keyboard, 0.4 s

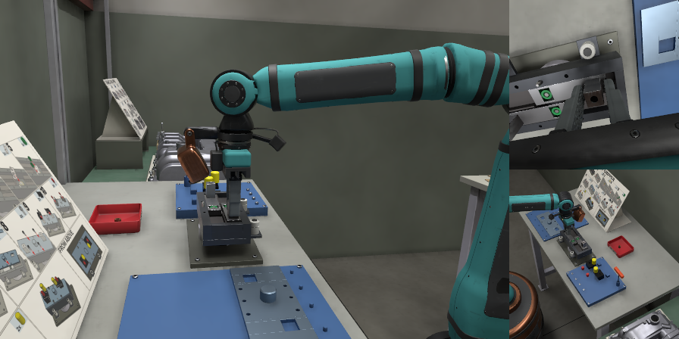R -34 259 762, 0 100 0, 19 0 -98, 28. Camera 1241, 1 23 97, 100 -3 0

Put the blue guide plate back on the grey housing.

> r13 s1 z7
